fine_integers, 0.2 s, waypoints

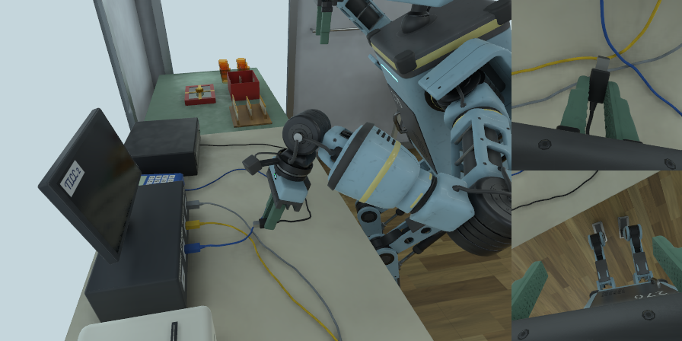R 386 48 370, 0 0 -100, 0 -100 0, 110. L 511 468 88, 32 7 -95, 20 -98 0, 17. Camera 492 940 528, 8 -83 -56, -100 -7 -3
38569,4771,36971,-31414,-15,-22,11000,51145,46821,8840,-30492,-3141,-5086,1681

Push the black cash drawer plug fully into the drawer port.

38609,4762,36961,-31414,-13,-16,11000,56619,54159,8606,-30480,-2886,-5145,0
